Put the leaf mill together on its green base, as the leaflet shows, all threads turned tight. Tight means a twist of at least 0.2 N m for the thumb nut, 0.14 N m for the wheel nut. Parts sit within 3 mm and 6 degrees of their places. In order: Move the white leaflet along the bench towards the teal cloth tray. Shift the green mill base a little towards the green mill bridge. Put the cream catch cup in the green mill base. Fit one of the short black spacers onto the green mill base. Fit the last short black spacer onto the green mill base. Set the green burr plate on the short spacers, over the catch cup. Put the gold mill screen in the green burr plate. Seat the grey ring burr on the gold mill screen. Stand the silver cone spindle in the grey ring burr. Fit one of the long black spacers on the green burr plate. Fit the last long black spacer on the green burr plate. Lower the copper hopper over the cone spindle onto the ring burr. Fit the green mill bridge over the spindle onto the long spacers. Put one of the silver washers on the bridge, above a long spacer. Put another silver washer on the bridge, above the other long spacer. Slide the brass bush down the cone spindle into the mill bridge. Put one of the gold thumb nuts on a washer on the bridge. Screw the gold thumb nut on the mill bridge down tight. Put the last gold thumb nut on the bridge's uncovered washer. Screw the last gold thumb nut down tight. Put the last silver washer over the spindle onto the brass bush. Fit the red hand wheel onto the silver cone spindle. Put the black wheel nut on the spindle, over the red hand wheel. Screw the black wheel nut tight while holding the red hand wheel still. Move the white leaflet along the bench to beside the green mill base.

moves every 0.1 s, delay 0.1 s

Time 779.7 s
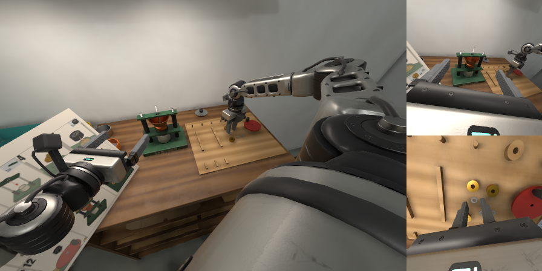C544 R534620382500600500580500560027e578534333 L448565319510517598599500490106e389538220 E456544

R500511499
hold
hold
R500503499499500499472
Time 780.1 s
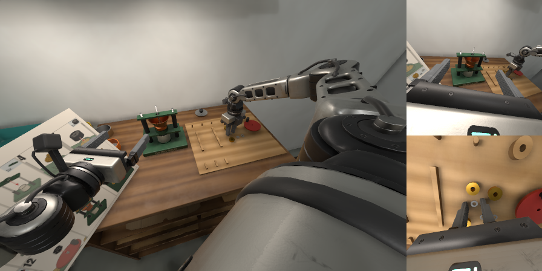C544 R534622382500600500580500560027e577535334 L448564319510517598599500490106e389538220 E456544

hold
R500503500
hold
R501501500
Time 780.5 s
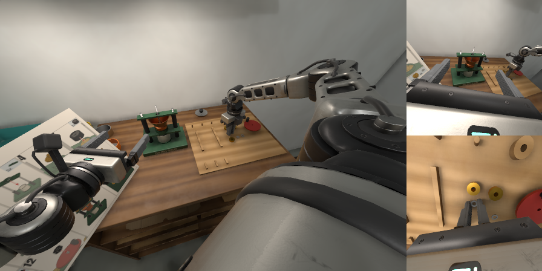C544 R534622382500600500580500560014e577535334 L448564319510517598599500490106e389538220 E456544

R500493500500499500500
R496482499
R484473498500499500500
R471469496500498500500
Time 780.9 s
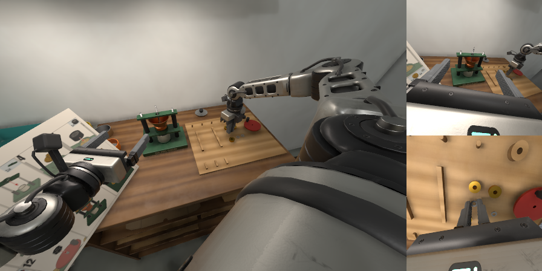C544 R531615381500600500579500561013e578533334 L448564319510517598599500490106e389538220 E456544

R462469495500496500500e487493509
R459469495500496500500e482492511
R458469495500496500500e478493512
R457469494500496500500e476492511
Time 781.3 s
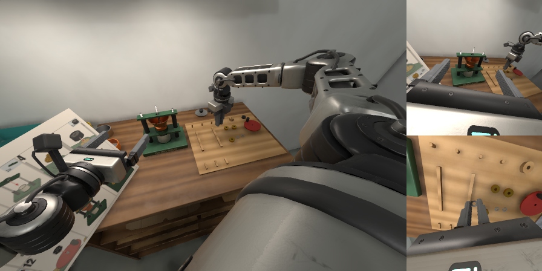C544 R516603379500600500576500565013e573531337 L448565319510517598599500490106e389538220 E456544

R457469494500496500500e472491512
R458469494499496500500e470489511
R458470495499496500500e468490510
R457470495500496500500
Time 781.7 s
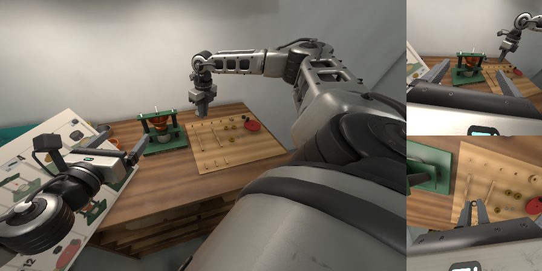C544 R497589377500600500572500569013e561527341 L448564319510517598599500490106e389538220 E456544

R457469494500496500500
R458469494500496500500
R458469495500496500500
R460472495501496500500
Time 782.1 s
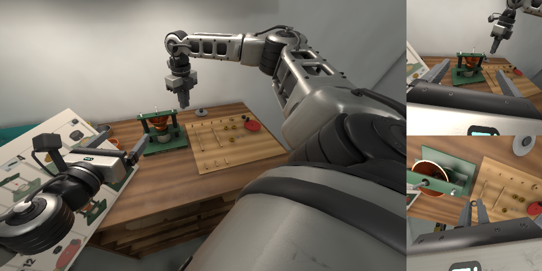C544 R478576374501600499568500574013e546522345 L448564319510517598599500490106e389538220 E456544

R472487496501497501500
R486502498500498501500
R495506500
R498502500500500500500
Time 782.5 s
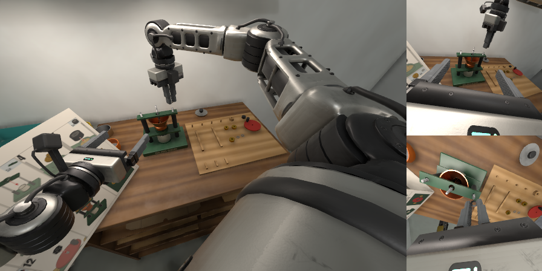C544 R468571373500600500565500576013e534519344 L448564319510517598599500490106e389538220 E456544

hold
hold
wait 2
R501508500
R501516500
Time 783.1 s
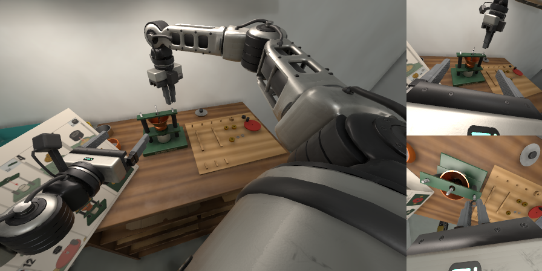C544 R468572373500600500565500576013e534520345 L448564319510517598599500490106e389538220 E456544

R501516500
R500511500
R500507500
R500504500
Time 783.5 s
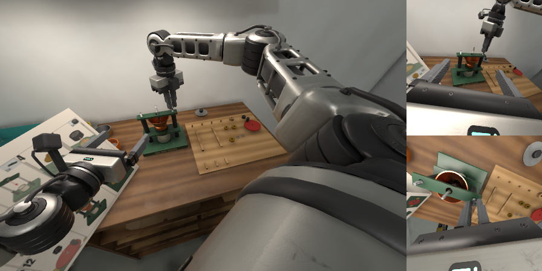C544 R468578373500600500565500576013e534522345 L448564319510517598599500490106e389538220 E456544

R500502500
hold
hold
hold
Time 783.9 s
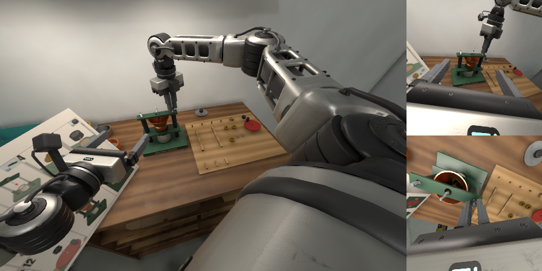C544 R468579373500600500565500576013e534523345 L448564319510517598599500490106e389538220 E456544

R500501500500500500509
R500503500
R500507500
R500508500
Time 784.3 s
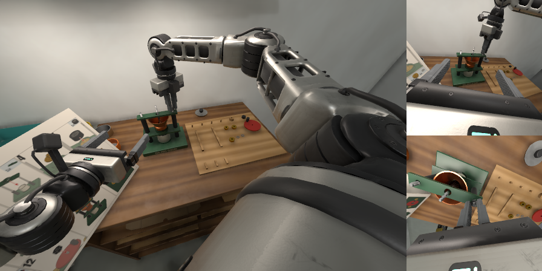C544 R468580373500600500565500576014e534523345 L448564319510517598599500490106e389538220 E456544

R500507500
R500505500
hold
R500501500500500500510
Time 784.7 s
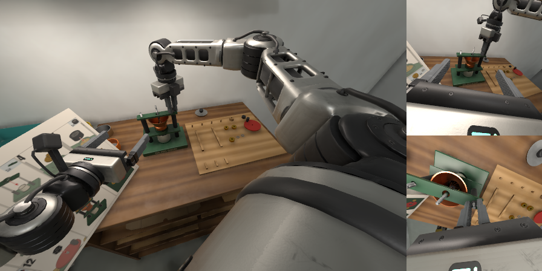C544 R468582373500600500565500576014e534524345 L448564319510517598599500490106e389538220 E456544

hold
hold
R502501502
R503501504
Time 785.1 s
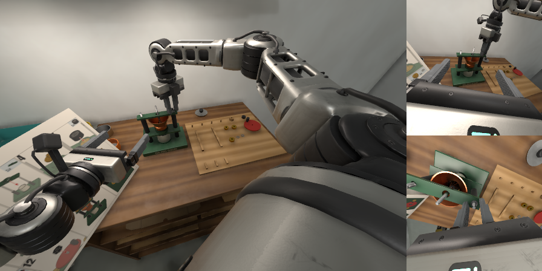C544 R468582373500600500565500576024e534524345 L448564319510517598599500490106e389538220 E456544

R503501504500500500497
R501501501500500500496
R498501497
R495501494
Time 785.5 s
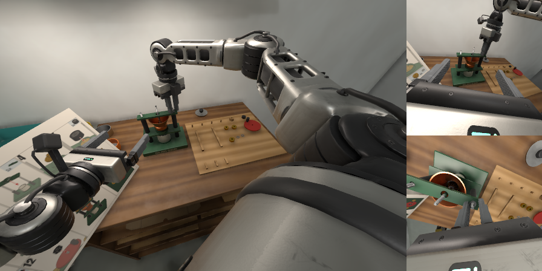C544 R469582374500600500565500576021e535524345 L448564319510517598599499490106e389538220 E456544

R495501494500500500497
hold
R500501500
R502501502499500500508
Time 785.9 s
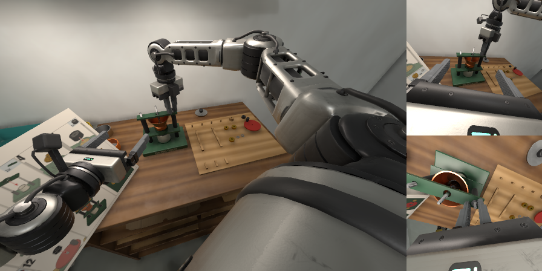C544 R468582372500600500565500576018e534524345 L448564319510517598599500490106e389538220 E456544

hold
hold
hold
R501500500
R506494497
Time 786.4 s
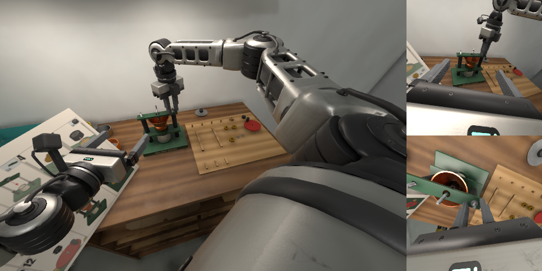C544 R468582373500600500565500576026e534524345 L448564319510517598599500490106e389538220 E456544

R512488493
R520488492500498500500e523492499
R528495494500495500503
R537507498500493500500
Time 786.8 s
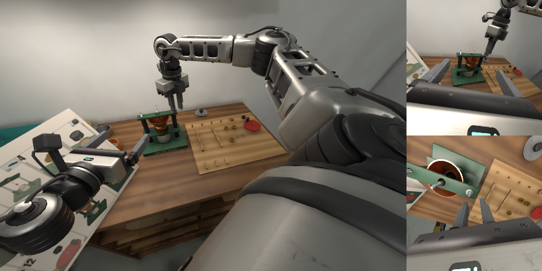C544 R475579370500600500563500578026e541523345 L448565319510517598599500490106e389538220 E456544

R543518502500491500500
R545523504500489500500
R545525504500489500500
R545525504499490500500
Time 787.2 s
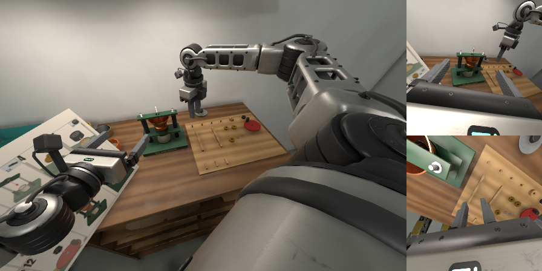C544 R494586371500600500551500586029e558525343 L448565319510517598599499490106e389538220 E456544

R546524504500490500500
R546524504500489500500
R546525504500489499500
R545525504500489499500
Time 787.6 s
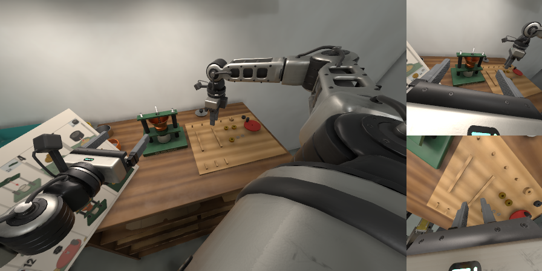C544 R516599373500600500535500594029e576530335 L448565319510517598599500490106e389538220 E456544

R545524504500490500500
R545524504500490500500
R544523504500490500500
R536519504500492500500
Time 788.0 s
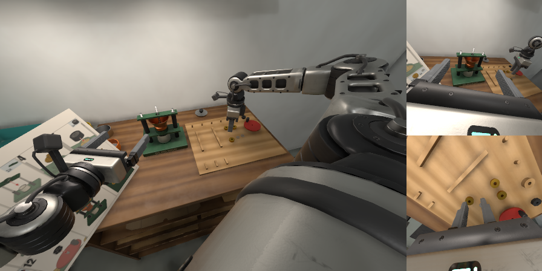C544 R534608374500600500521500598029e584532329 L448565319510517598599500490106e389538220 E456544

R525513503500494500500
R512507501
R504502500
hold
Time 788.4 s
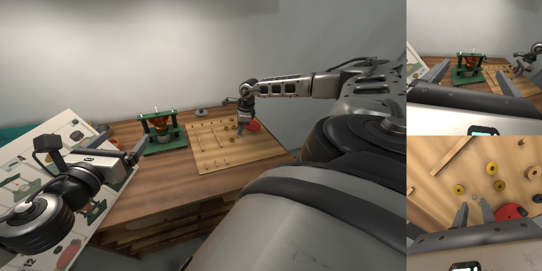C544 R543613375500600500514500599029e588532326 L448565319510517598599500490106e389538220 E456544

hold
R499505500
R499512500
R500518500
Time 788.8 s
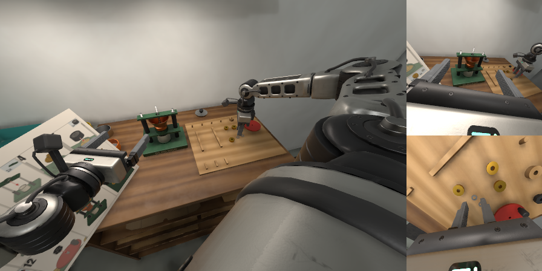C544 R543615375500600500514500599029e588532326 L448565319510517598599500490106e389538220 E456544

R500521500
R501517500
R500511500
hold
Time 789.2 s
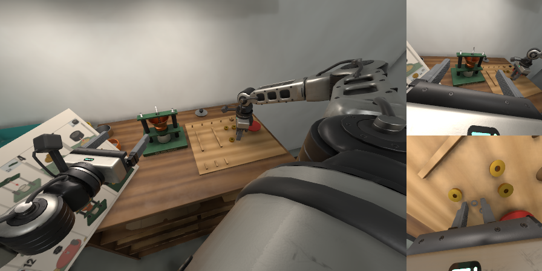C544 R543622375500600500514500599029e586533328 L448565319510517598599500490106e389538220 E456544

R500503500500499500471
hold
R500503500500500500500
hold
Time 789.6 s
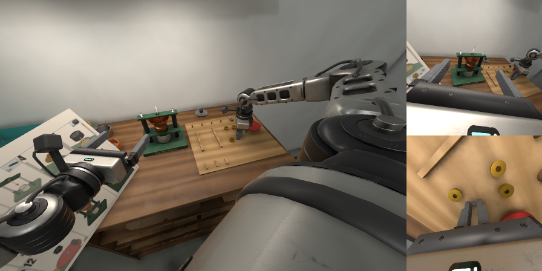C544 R543623375500600500513500599014e586533328 L448565319510517598599500490106e389538220 E456544

R500501500
R499493500
R495483500
R483475497500502500500
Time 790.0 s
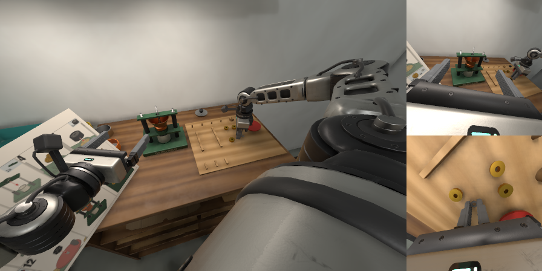C544 R542619375500600500513500599014e586533327 L448565319510517598599500490106e389538220 E456544

R469474495500504500500
R459474494500504500500
R456475492500504500500
R454475492500505500500e478494516 Le500500501
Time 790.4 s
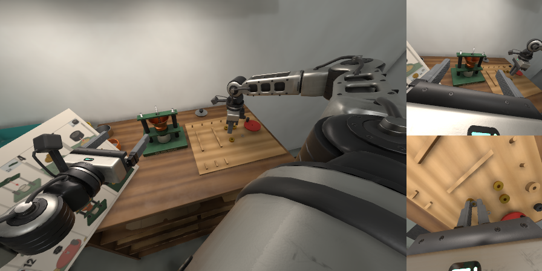C544 R526608372500600500519500598014e582532331 L448565319510517598599500490106e389538220 E456544

R454476492500505500500
R454475493500505500500
R454476492499505500500
R454476492500505500500
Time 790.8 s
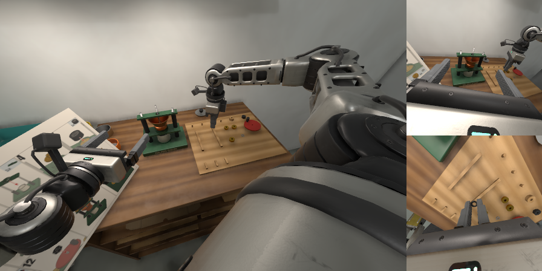C544 R508598369500600500526500597014e573529337 L448564319510517598599500490106e389538220 E456544

R454475492500505500500
R454475492500505500500
R454476492500505500500
R454476492500505501500
